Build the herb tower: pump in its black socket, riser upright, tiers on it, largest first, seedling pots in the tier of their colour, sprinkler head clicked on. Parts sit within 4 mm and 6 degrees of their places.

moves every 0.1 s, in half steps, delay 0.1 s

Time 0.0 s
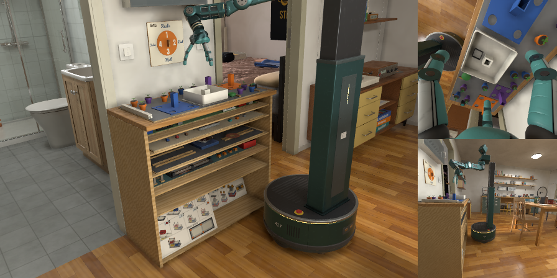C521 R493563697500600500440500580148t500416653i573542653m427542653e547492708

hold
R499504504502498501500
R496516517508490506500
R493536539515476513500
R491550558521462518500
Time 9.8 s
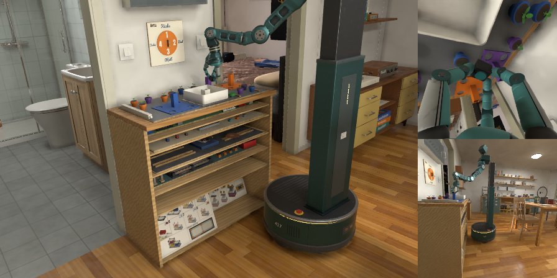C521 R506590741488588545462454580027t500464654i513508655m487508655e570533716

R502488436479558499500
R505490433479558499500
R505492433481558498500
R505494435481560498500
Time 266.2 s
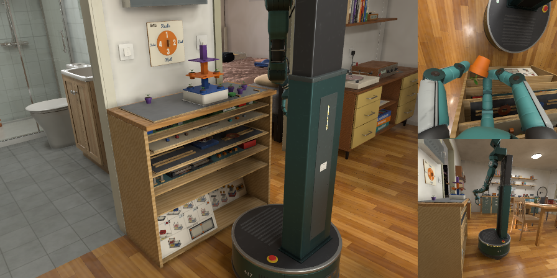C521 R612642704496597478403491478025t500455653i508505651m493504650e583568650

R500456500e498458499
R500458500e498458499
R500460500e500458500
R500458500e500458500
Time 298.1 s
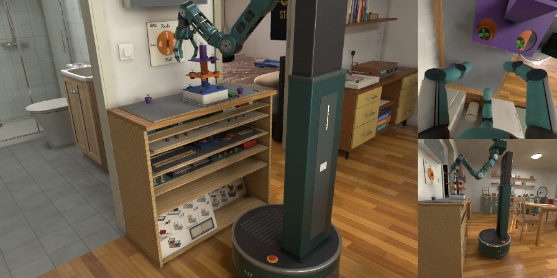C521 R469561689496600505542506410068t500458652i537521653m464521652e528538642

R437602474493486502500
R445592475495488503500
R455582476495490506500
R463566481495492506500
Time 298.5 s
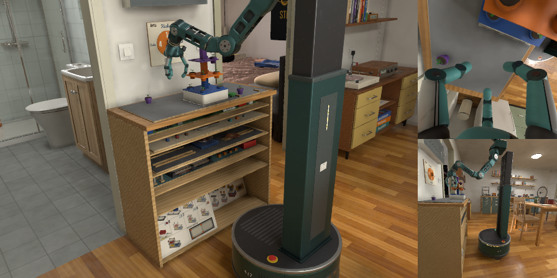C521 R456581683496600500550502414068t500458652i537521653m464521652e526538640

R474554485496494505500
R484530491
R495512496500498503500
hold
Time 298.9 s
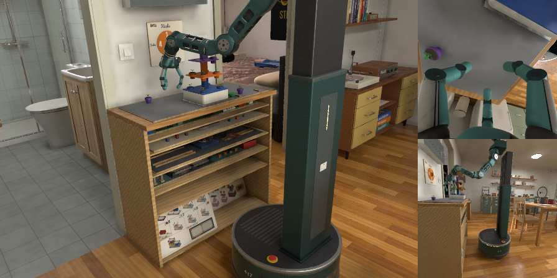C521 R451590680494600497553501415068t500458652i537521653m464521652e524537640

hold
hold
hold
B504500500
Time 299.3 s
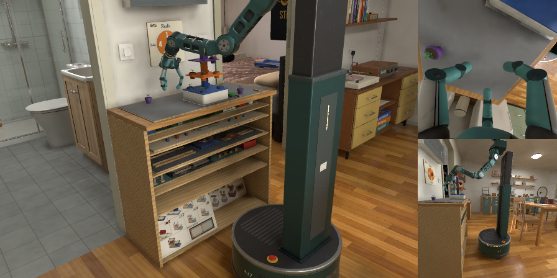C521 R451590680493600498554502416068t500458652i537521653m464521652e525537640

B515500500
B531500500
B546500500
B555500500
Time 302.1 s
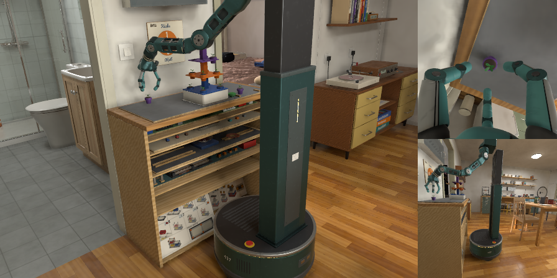C521 R418595703488599499559506419068t500458652i537521653m464521652e497533665

hold
R500518500t500505500i495497500m504497500
R500538500
R500546500t500505500
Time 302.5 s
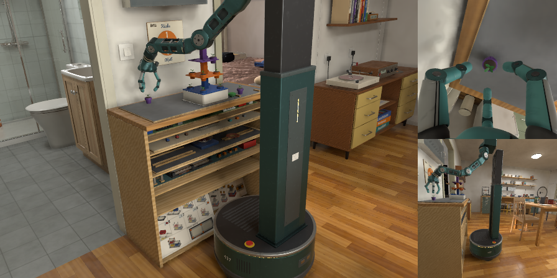C521 R418599703488599499559506419061t500461652i534519653m466520653e496532666

R497542500t500505500i495497500m504497500
R500536500t500505500i495497500m504497500
R500528500t500505500i495497500m504497500
R500520500t500505500i495497500m504497500
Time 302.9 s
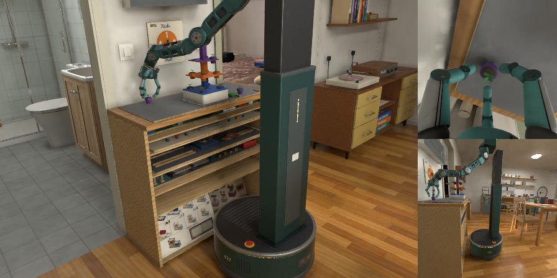C521 R418606703488599499559506419049t500467652i528516653m471517652e494530666

R500510500t500505500i495497500m504497500
R500504500t500505500i495497500m504497500
Rt500505500i495497500m504497500
Rt500505500i495497500m504497500
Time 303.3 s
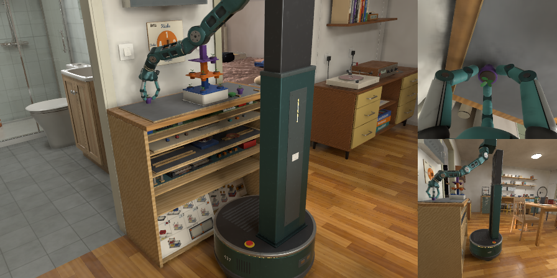C521 R418608703488599499559506419037t500473652i523513653m475514653e493529667

Rt500505500i495497500m505497500
Rt500502499i496498498m503498498
Rt500505498i492496496m507496497
Rt500508496i488493494m511493495
Rt500509496
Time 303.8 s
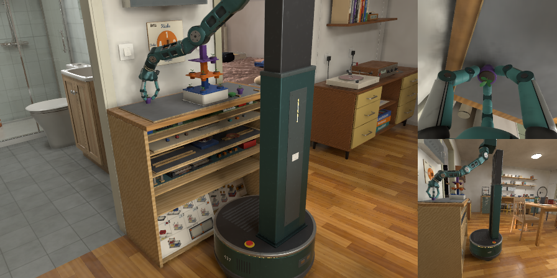C521 R418608703488599499559506419035t500474653i521512653m477514652e493529667

R500498500
R500490500
R500478500
R501468501
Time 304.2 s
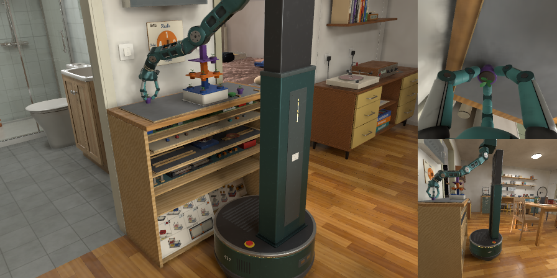C521 R418607703488599499559506419033t500475652i521512652m477513652e494530666

R503460503500504500500
R512446508500514497500
R521432513498526496500
R534418519500538494500
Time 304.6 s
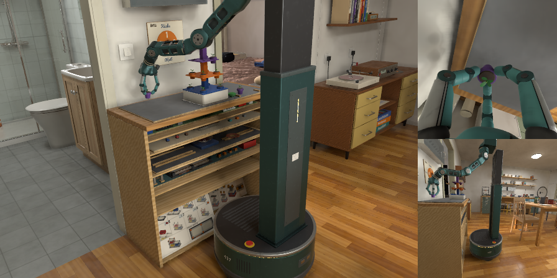C521 R420597704489599500553506416033t500475652i521512652m477513652e497533665

R541410523500548494500
R544410523501550496500
R541418520503546497500
R536434516503538497500
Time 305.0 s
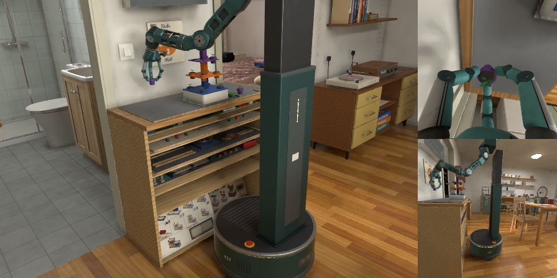C521 R427581708491600502528505404033t500475652i521512652m477513652e498534665

R528448511501530499500
R516470506501518499500
hold
hold
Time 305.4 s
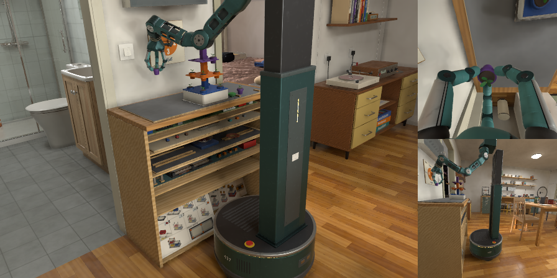C521 R433570710492600506506506400033t500475652i521512652m477513652e497533666

hold
B497500500
B487500500
B473500500
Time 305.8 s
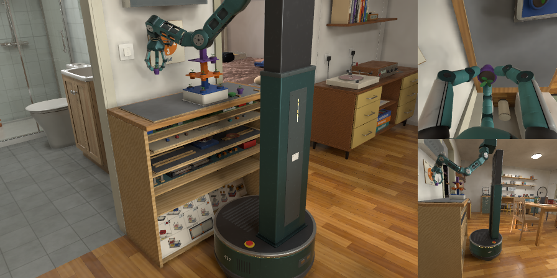C521 R433571710493600505506506400033t500475652i521512652m477513652e498533664

B458500500
B447500500
B440500500
B437500500
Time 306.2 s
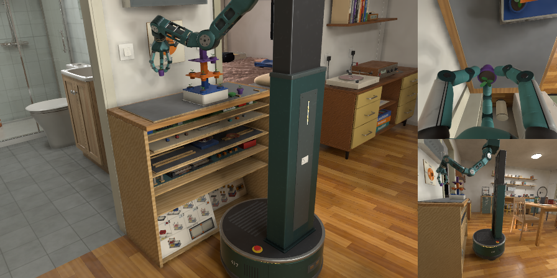C521 R445571696493600505506506400033t500475652i521512652m477513652e511533649

B438500501
B442500501
B450500500
B462500500
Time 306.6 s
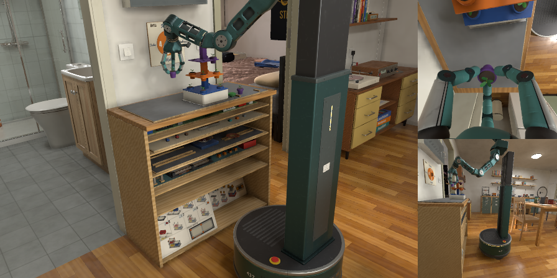C521 R461570677493600506507506400033t500475652i521512652m477513652e526533631

B476500500
R496504507
hold
hold
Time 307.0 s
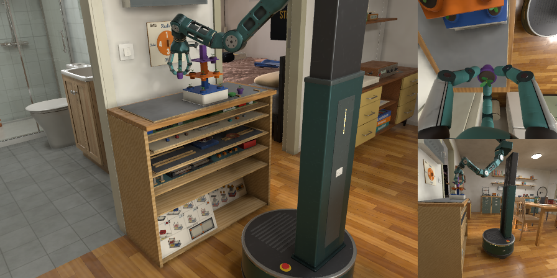C521 R467570670493600506507507400033t500475652i521512652m477513652e531533626

hold
hold
hold
hold
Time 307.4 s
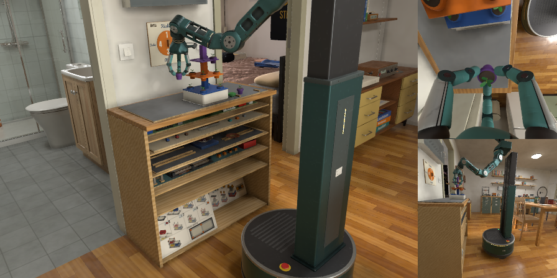C521 R466571671493600506507506400033t500475652i521512652m477513652e530533626

hold
hold
hold
R501496501
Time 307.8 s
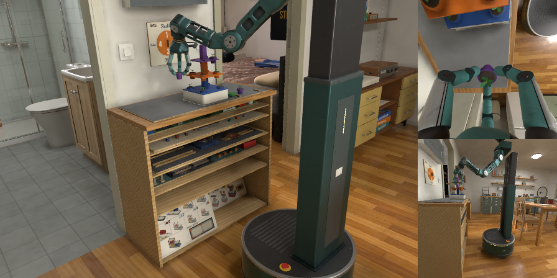C521 R466571671493600506507506400033t500475652i521512652m477513652e530533626

R509484514500506500500
R515470532500512500500
R522456554500518500500
R530444569500522500500
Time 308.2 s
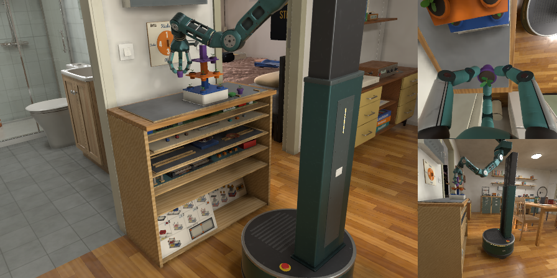C521 R468567675493600506501506400033t500475652i521512652m477513652e529530630

R538432581500526500500
R542424585500530503500
R545424588500530503500
R546430584502528504500
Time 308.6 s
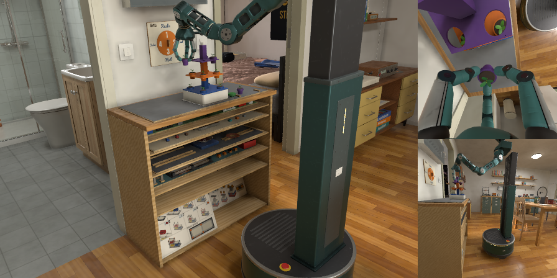C521 R475554690493600507485506401033t500475652i521512652m477513652e528525638

R540450573502524504500
R533476559502520504500
R520508534500512500500
R508528512t500507497i489494495m511493495
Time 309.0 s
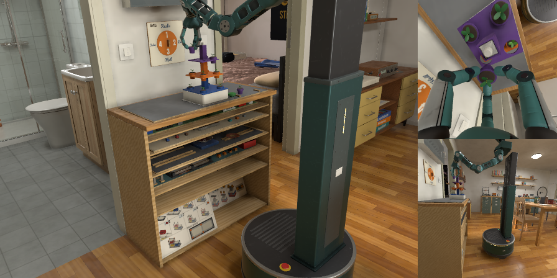C521 R484544706492599509466506406033t500475652i521512652m477513652e529517648

R500524500
R499510499501500501500
hold
hold
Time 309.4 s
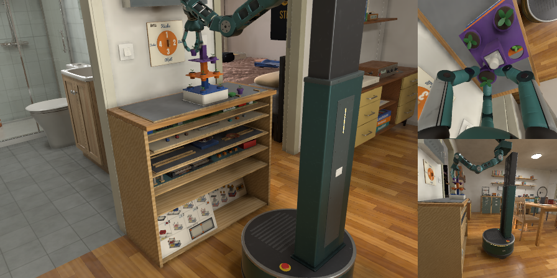C521 R484548707492599509465506406033t500475652i520512652m477513652e530519648

hold
R501512499497500497500
R501524499493500493500
R500530500493500493500
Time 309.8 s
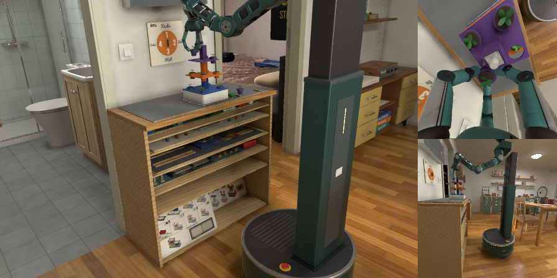C521 R484549706493599508465505406033t500475652i520512652m477513652e530518648

R500528500
R501526501499500499500
R503524500
R500516500
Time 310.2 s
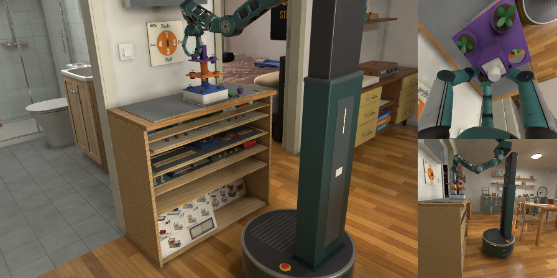C521 R484555706496600505465503406033t500475652i520512652m477513652e530519648

R500512500
hold
R500502500
hold
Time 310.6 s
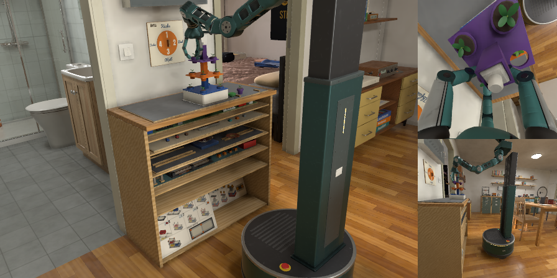C521 R484557706496600505465503406033t500475652i521512652m477513652e530519648

hold
Rt500504499i495497498m505496498
Rt500499500i499500500m501500500
Ri501500500m499500500
Rt500498500i501501500m499501500
Rt500498500i502501500m498501500
Rt500497500i502501500m498501500
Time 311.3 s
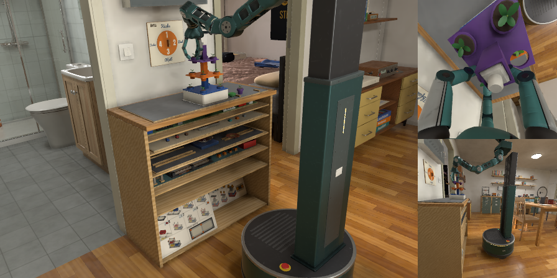C521 R484557706496600505465503406037t500473652i522513653m476514652e530519648

Rt500496500i506503500m496502500
hold
Rm498501500
Rt500499500
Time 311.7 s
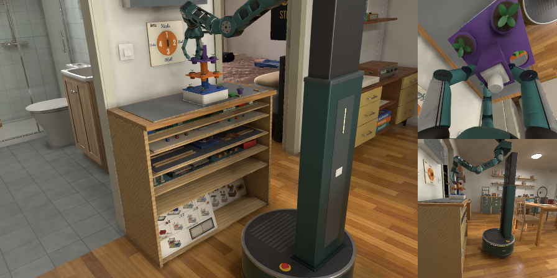C521 R484557706496600505465503406046t500469652i527516653m472516653e530519648

hold
hold
R500486500t500494500i505503500m495503500
R500470500t500490500i509505500m491505500
R500460500t500491500
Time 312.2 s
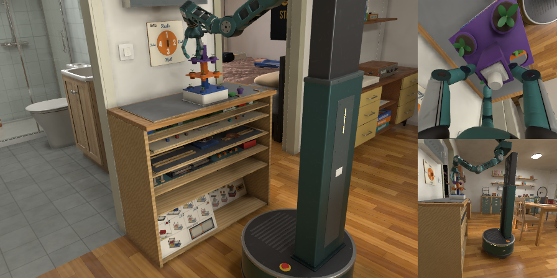C521 R484555706496600505465503406053t500465652i530517653m470517653e530519648

R501456499
R505446494496502499500
R512436492494504498500
R536430505490508494500
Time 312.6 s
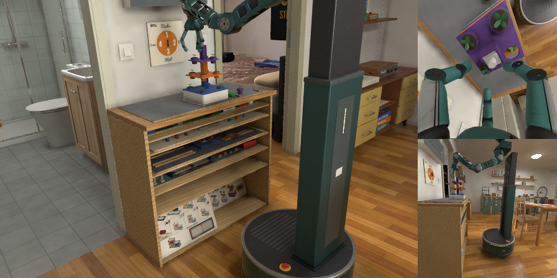C521 R485544705496600503464502407068t500458652i537521653m463521653e528514650

R561440522487508491500
R579472549488506492500
R589510568493500493500
R592542571497496495500
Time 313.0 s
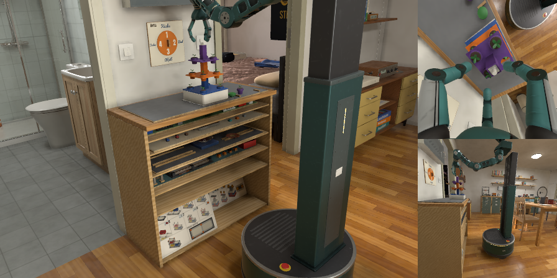C521 R500537714502600496461497408068t500458652i537521653m463521653e533510659

R589562563497492495500
R582576549496490496500
R579586541496486496500
R578592532496486496500
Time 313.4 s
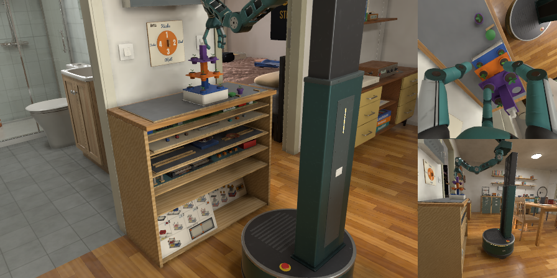C521 R518552725505600493467495406068t500458652i537521653m463521653e545518662

R577594528497486495500
R577594525497486497500
R576596522499484499500
R573594520500486500500
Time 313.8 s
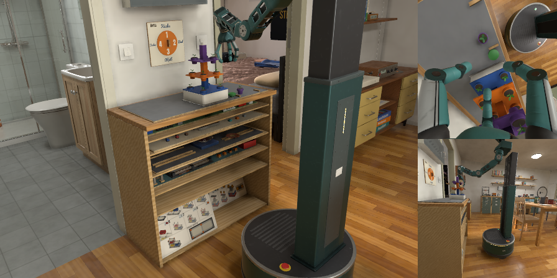C521 R532569730508599491476493403068t500458652i537521653m463521653e553525662

R566592516503488500500
R549582511503492500500
R533576505500494500500
R514558502
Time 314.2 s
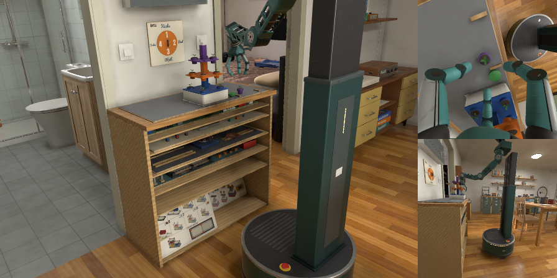C521 R545589733509599491484493402068t500458652i537521653m463521653e563532660

R506546500
R500524500503500500500
hold
hold
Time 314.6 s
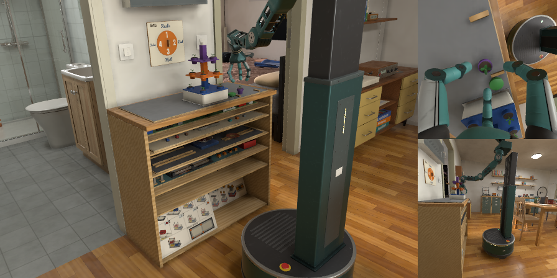C521 R546595733509599492484494401068t500458652i537521653m463521653e563533659

hold
hold
R499518501t500502500i497498500m503498500
R497538500t500505500i495497500m505497500
R499546499
